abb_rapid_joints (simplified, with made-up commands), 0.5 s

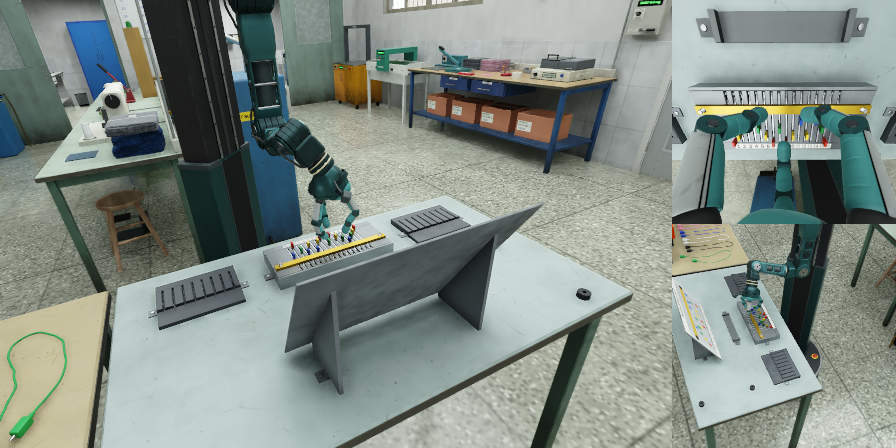R joints 52 -6 113 35 -88 121, 309 -190 933, 0 0 -100, -98 -20 0, 48, tips 0 -31 152, 27 16 152, -30 17 153. Torso joints 828. Base. Camera 568 -937 1375, -28 83 -48, 96 28 -6
MoveAbsJ [52.0,-6.0,113.3,35.2,-87.6,121.1], v10, fine, tool0;
g_MoveTo 47.9;
Set_thumb [0.0,-31.0,152.4];
Set_index [27.0,15.6,152.3];
Set_middle [-29.9,17.3,152.6];
Set_torso [828.0];
Set_base [0.0,0.0,0.0];

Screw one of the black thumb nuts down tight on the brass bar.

MoveAbsJ [52.0,-6.0,113.8,35.2,-87.9,121.2], v10, fine, tool0;
g_MoveTo 46.3;
Set_thumb [0.0,-31.6,152.4];
Set_index [27.3,15.4,152.3];
Set_middle [-27.0,15.9,152.6];
Set_base [0.1,0.0,0.0];
